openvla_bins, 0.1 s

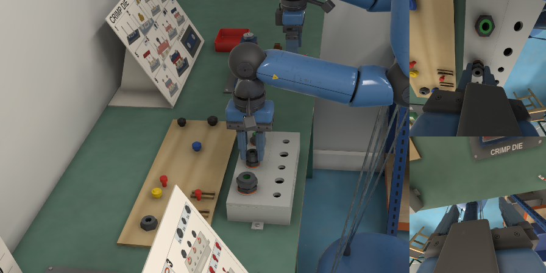R 235 -224 1609, 8 83 55, 21 -56 80, 94. L 104 35 1342, 9 83 55, 97 6 -24, 27. Base. Camera 857, -8 -83 -55

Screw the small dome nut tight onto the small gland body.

128 128 128 128 128 128 255 128 128 128 132 163 151 1 128 128 128
